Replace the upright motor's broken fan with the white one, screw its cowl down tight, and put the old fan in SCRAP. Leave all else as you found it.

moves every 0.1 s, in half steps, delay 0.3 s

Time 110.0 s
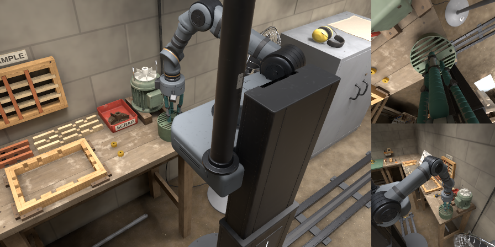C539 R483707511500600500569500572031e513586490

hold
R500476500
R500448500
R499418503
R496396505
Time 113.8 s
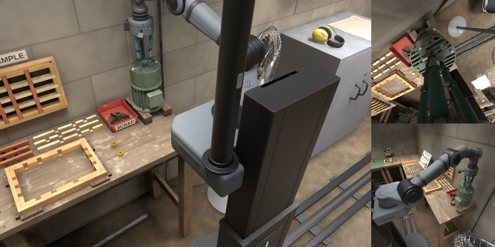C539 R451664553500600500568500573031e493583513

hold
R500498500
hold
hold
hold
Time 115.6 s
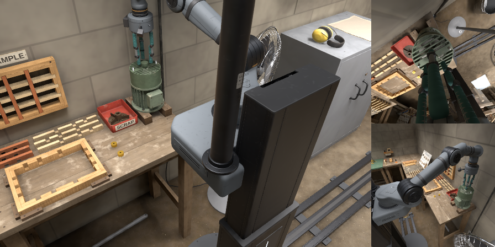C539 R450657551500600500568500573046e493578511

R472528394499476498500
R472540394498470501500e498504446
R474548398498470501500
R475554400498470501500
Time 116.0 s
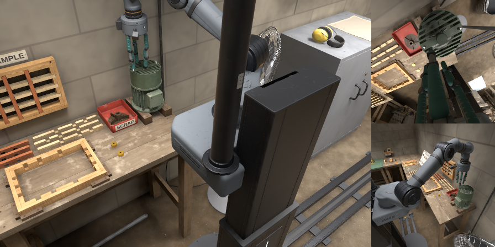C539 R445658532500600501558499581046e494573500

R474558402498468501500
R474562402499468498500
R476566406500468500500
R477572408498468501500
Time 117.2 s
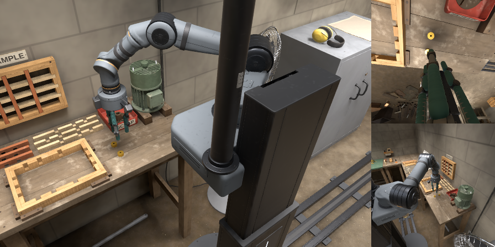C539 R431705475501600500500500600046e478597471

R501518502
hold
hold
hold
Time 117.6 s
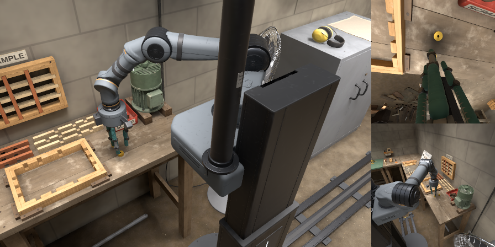C539 R431715473500600500500500600046e475604470

R500522500498500501493
R499542498498500501491
R500548500500500500500
R500540500
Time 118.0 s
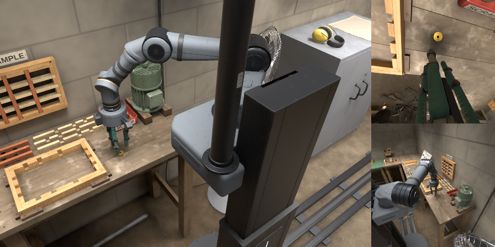C539 R430717473500600500500500600044e475605471

R500522500
R500506500
hold
R500500500500500500482
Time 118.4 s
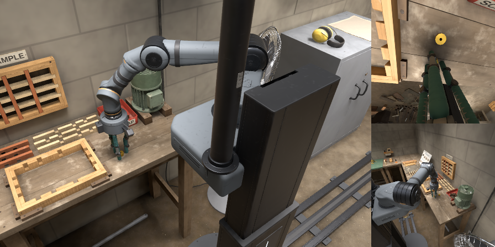C539 R430725473500600500500500600037e474611471

hold
hold
hold
hold
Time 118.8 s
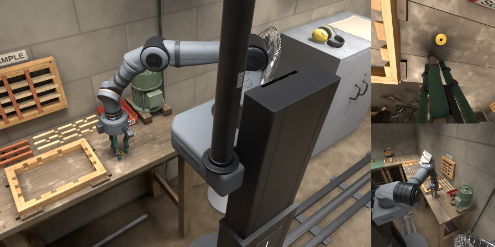C539 R430725473500600500500500600031e474612471

hold
hold
hold
hold
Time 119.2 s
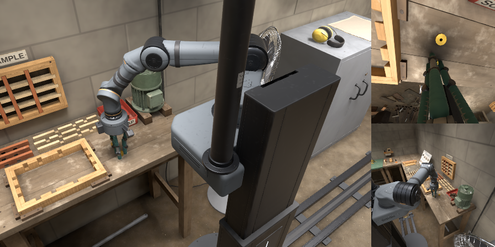C539 R430725473500600500500500600024e474612471

hold
R500478500e510488497
R501452502
R505426513
R511410528
R515404544
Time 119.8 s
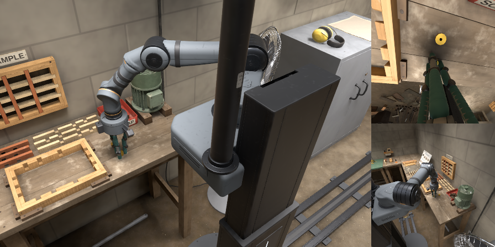C539 R430722473500600500500500600024e475608471

R522408557499496498500
R525414566501488497500
R526418573501478497500e535444536
R528422576501466497500e536450537
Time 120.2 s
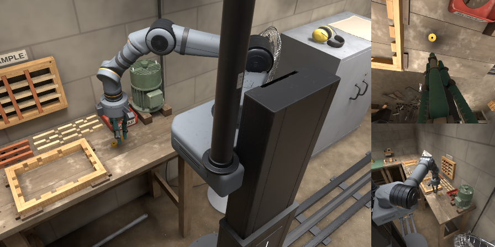C539 R433703480499600500500500600024e482592475

R529426580502454499500
R529430580501446497500
R528430585501442497500
R529434587501440497500
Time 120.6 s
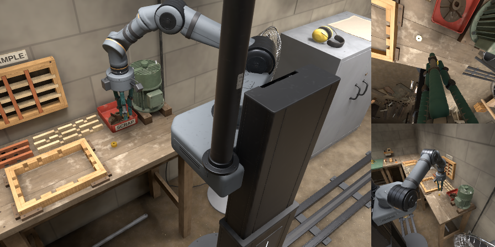C539 R439685496499600500479500598024e489580483

R531436586500438500500
R532440588500438500500
R533444591502440499500
R533448591502440499500
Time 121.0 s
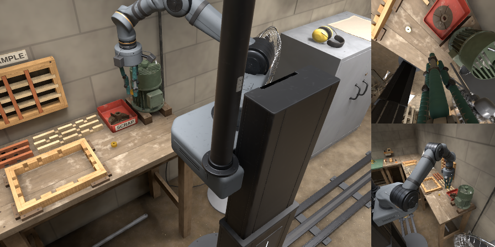C539 R445669514500600499439500579024e495572493

R533450594502440499500
R534456596502442499500
R535464595502448499500
R534480593502460499500
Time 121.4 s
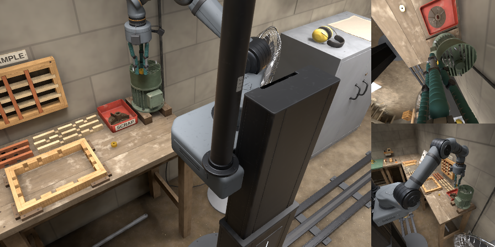C539 R453657534499600499410500544024e499568502

R531498583502472499500
R522522561502484499500
R512540535502492499500
R506542515
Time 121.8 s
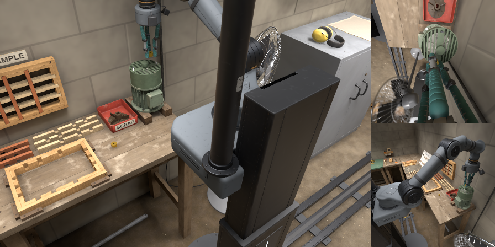C539 R460650555499600499401500510024e499572513

R502534504
R500518500
R500506500
hold
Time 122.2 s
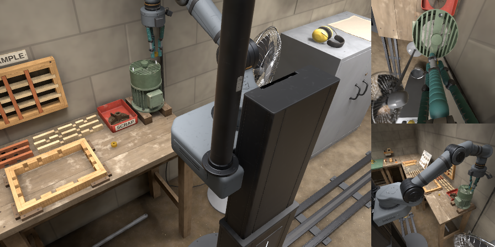C539 R462658562500600499400500505024e499577517

hold
R500506500
R500512500
R500516500
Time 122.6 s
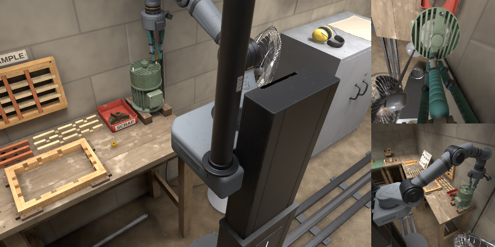C539 R462660562500600500400500505024e499577517

R500516500
R500516500
R500514500
hold
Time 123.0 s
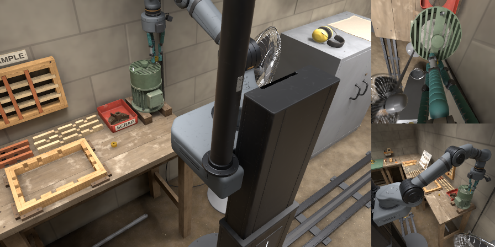C539 R462663562500600499400500505024e499578517

hold
R500506500503548501500
R500504500501598502500
R500504500500616500500
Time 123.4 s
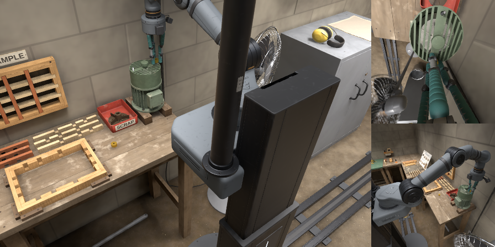C539 R462664562500600499400500505024e499579518

R500504500498620501500e502512504
R500504500498618501500
R500504500498618501500
R500504500501618502500
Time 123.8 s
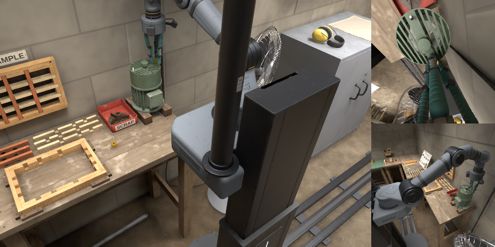C539 R462664562500600500434500576024e499579517

R500504500501620502500
R500504500499620503500e504510503
R501504502499620503500
R500504500499618503500
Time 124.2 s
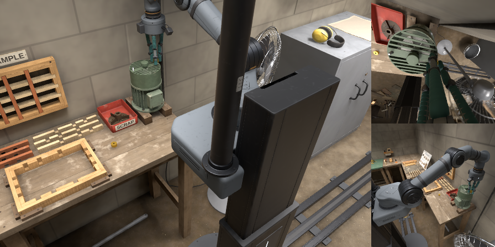C539 R462664561500600501518499598024e499580517

R500504500499618503500
R500504500501618502500e502514504
R500504500500618500500
R501504502499620503500
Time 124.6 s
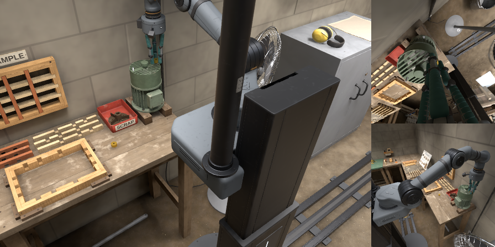C539 R462664562500600500588500547024e500581517

R501504502501618502500
R501504502501618502500
R501504502501618502500
R500504500500618500500e502512499
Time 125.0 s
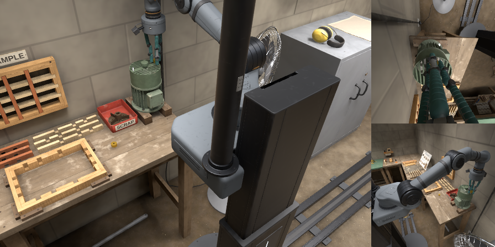C539 R462665561500600500592500461024e500583517

R500504500500618500500
R501504502501618502500
R501504502501618502500e504518503
R501504502501618502500
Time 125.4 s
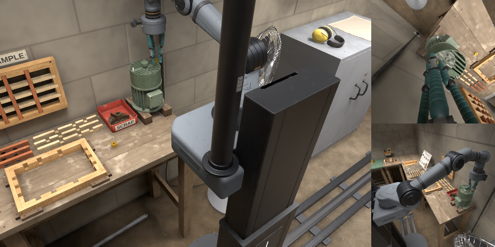C539 R462665561500600500527500404024e500585517

R501504502499618503509
R501504502499618503500
R501504502500610500500
R501504502500570500500
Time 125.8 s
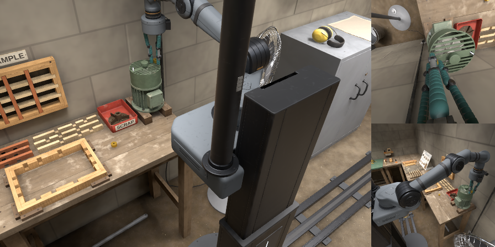C539 R462665561500600500441500419024e501587518

hold
R501504502500504500500
hold
hold
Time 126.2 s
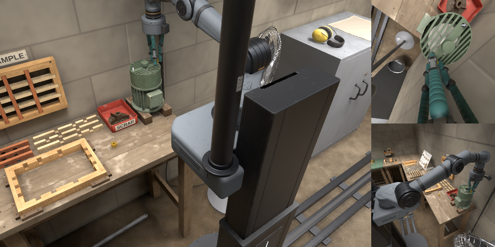C539 R462665561499600500409499459024e502589518

hold
R500502500499450498510
R500500500499400498508e497490499
R500498500499384498500
R500496500502382499500
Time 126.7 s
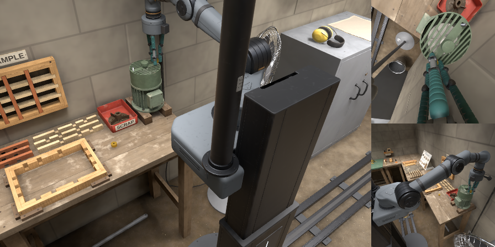C539 R462665561499600500411500455024e501588518

R500498500502382499500e497492499
R500500500500382500500
R498500501500382500500
R498500501500382500500
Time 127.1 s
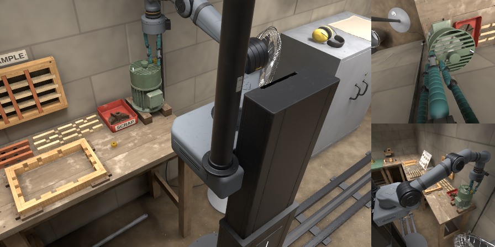C539 R462665561500600500478500402033e501586517

R499500498499382498500
R500500500499384498500e499496498
R500500500500384500500
R503500501500382500500
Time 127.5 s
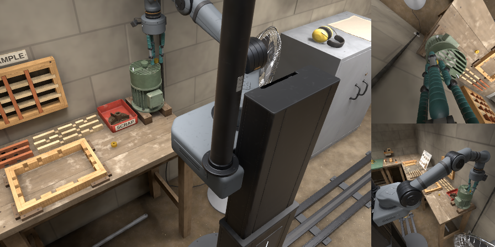C539 R462665562500600500563500422032e500583517

R501500502500382500500
R499500498499382498500
R497500499501382497500e498500496
R500500500500384500500
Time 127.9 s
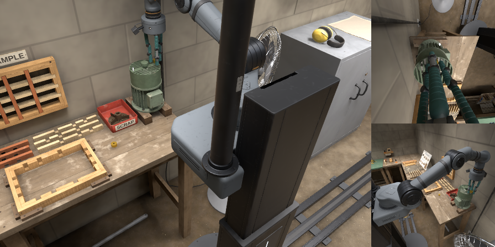C539 R462665562500600500600500500032e500581517

R502500499500382500500
R501500502500382500500
R500500500499382498500
R500500500501382497500
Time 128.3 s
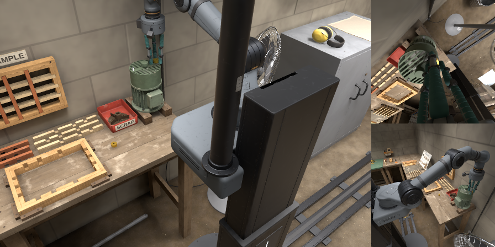C539 R462664561500600500562500578033e500580517

R500500500502382499500e500502500
R500500500499384498496
R500500500499384498500
R498500501500398500487
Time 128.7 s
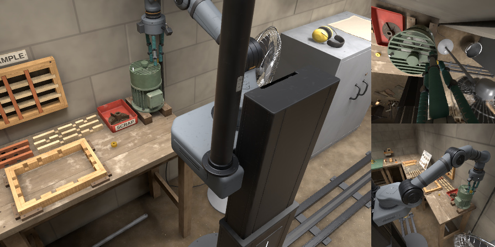C539 R462665562500600500477500597033e499579517

R500500500500480500500
R500500500500570500500
R500500500500612500500e502506499
R500500500500618500500
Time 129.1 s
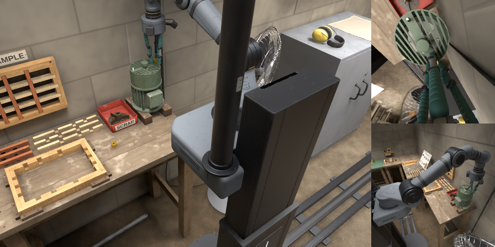C539 R462665562500600500417500556025e499579517

R500500500501618502500
R500500500501618502500
R500500500500618500500e501510502
R500500500500618500500
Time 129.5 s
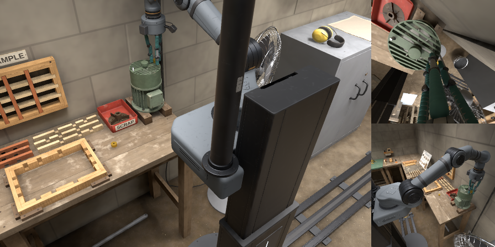C539 R462665562500600500484500599024e499580517

R500500500501616502500
R500500500501618502500
R500500500501618502500e506508499
R500500500501618502500
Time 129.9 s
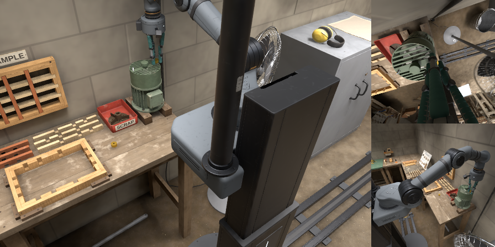C539 R462665562501600500567500574024e499581517

R500500500501618502500
R500500500501618502500
R500500500501616502500e506510499
R500500500501616502500
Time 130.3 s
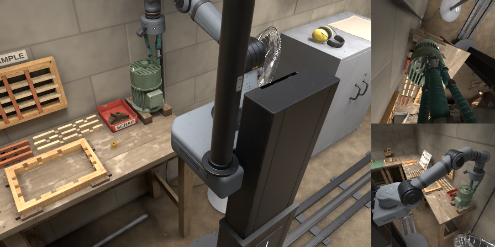C539 R462665562500600500600500493024e500582518

R500500500501618502500
R500500500500620500500
R500500500500618500500e504512498
R500500500501618502500
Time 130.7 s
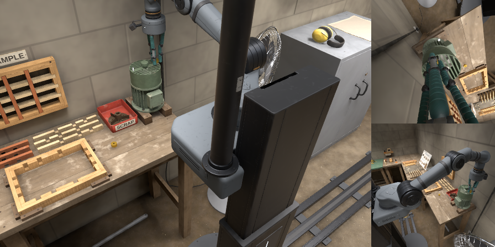C539 R462665561500600500558500418024e500584517

R500500500501618502500
R500500500500616500509
R500500500500618500500e501518502
R500500500501610502500
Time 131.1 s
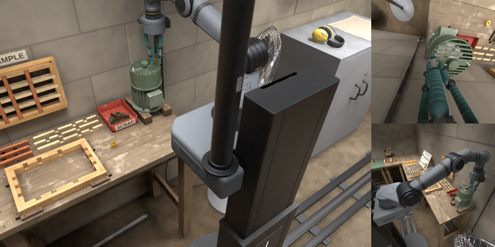C539 R462665561500600500471500404024e501586517

R500500500501568502500
R500500500500524500500
hold
hold
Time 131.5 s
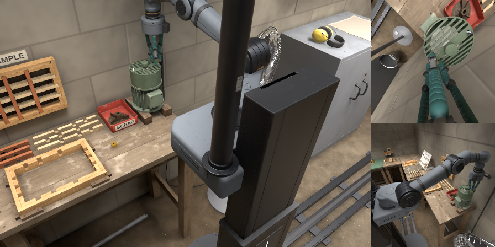C539 R462665561500600500410500455025e501589517

hold
hold
R500500500500450500510
R500500500500400500508
R500500500500384500500
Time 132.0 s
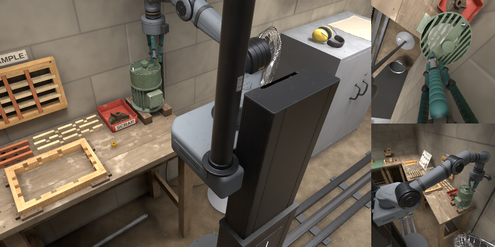C539 R462665561500600500409500460025e501589518

R498498501500382500500
R500498500499382498500e497492499
R500500500502382499500
R500500500500382500500
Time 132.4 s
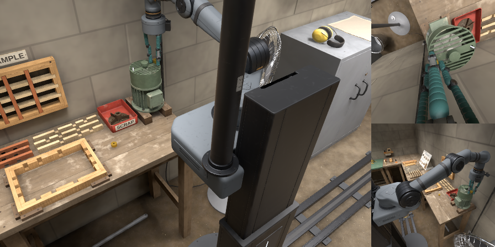C539 R462665561500600500467500406033e501586518

R500500500499382498500
R500500500501382497500
R498500501500382500500e500496500
R500500500500382500500
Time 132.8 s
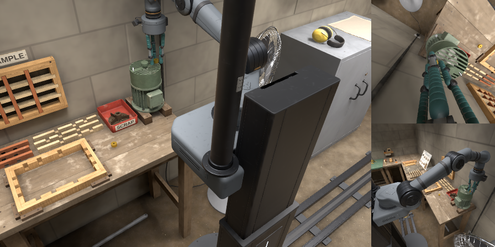C539 R462665562500600500554500416033e500584518

R503500501500382500500
R500500500500382500500
R500500500499382498500
R499500498499384498500e499500498
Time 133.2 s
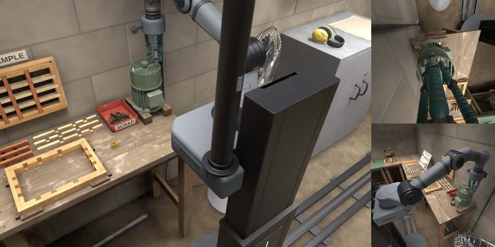C539 R462665562500600500599500489033e500582517

R500500500500384500500
R500500500500382500500
R501498502501382497500
R499500498501384497500
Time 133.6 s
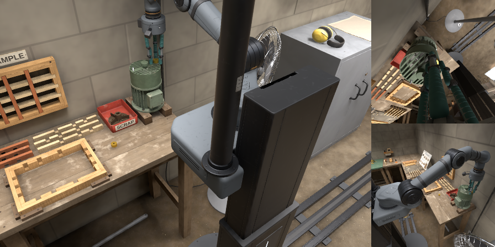C539 R462665561500600500571500571033e500581517

R500500500500382500500e501500502
R500500500500382500500
R502500499499382498496
R500500500499384498500
